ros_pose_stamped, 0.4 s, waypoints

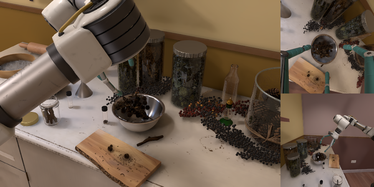R 593 -6 1119, 56 -7 -83, 30 -91 28, 119, tips 0 -66 200, 57 32 199, -57 33 200. Camera 51 -722 1622, 57 63 -53, 74 -67 0
pose: {position: {x: 0.5934, y: -0.0065, z: 1.1194}, orientation: {x: 0.937, y: 0.187, z: 0.279, w: 0.092}}
gripper: {position: 0.1185}
thumb: {thumb_x: 0.0000, thumb_y: -0.0659, thumb_z: 0.1995}
index: {index_x: 0.0567, index_y: 0.0325, index_z: 0.1993}
middle: {middle_x: -0.0570, middle_y: 0.0328, middle_z: 0.1996}

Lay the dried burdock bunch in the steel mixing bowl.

finished: true
